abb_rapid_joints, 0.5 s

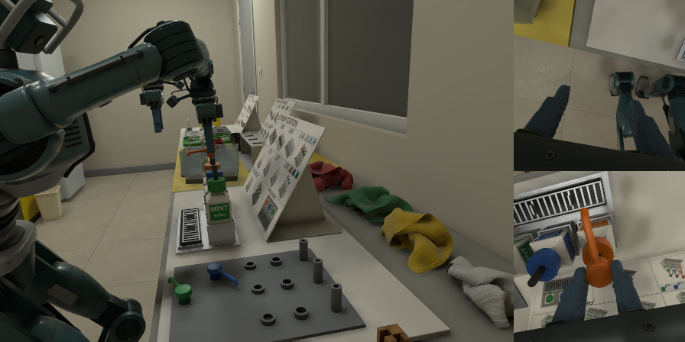R joints 111 9 -101 86 -71 84 84, 449 24 217, 5 -1 -100, 17 99 0, 27. L joints 104 70 -79 124 -73 106 -134, 342 286 253, 1 0 -100, -18 -98 0, 65. Torso joints 320. Base. Camera 241 -903 392, 33 91 -26, 93 -36 -5
T_ROB_R: MoveAbsJ [111.0,8.9,-100.5,85.7,-71.3,84.4,84.0], vmax, fine, tool0;
T_ROB_R: g_MoveTo 27.1;
T_ROB_L: MoveAbsJ [103.6,70.3,-79.2,123.7,-72.8,106.4,-133.8], vmax, fine, tool0;
T_ROB_L: g_MoveTo 65.1;
Set_torso [320.3];
Set_base [0.0,0.0,0.0];

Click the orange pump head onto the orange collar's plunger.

T_ROB_R: MoveAbsJ [111.0,8.8,-100.5,85.6,-71.0,84.9,83.9], vmax, fine, tool0;
T_ROB_R: g_MoveTo 16.8;
T_ROB_L: MoveAbsJ [103.7,70.2,-79.1,123.5,-72.6,106.6,-133.7], vmax, fine, tool0;
Set_torso [318.9];
